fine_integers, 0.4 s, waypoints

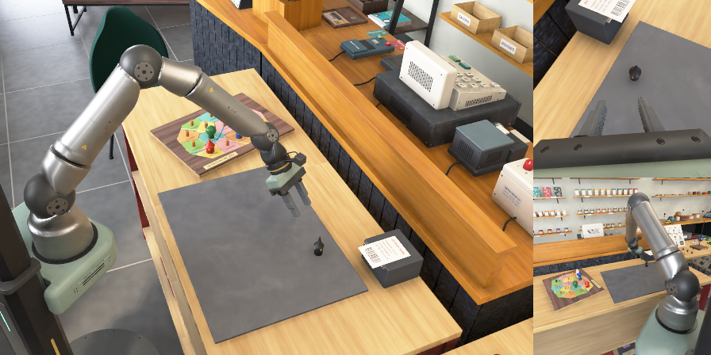R 447 -478 115, -4 -55 -83, -100 8 0, 46. Base. Camera -535 -923 1134, 66 37 -65, 50 -87 1
44740,-47836,11529,18026,-19523,5458,4639,0,0,0

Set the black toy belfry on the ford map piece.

41371,-52377,10231,17527,-19623,5478,4639,-9,-15,1
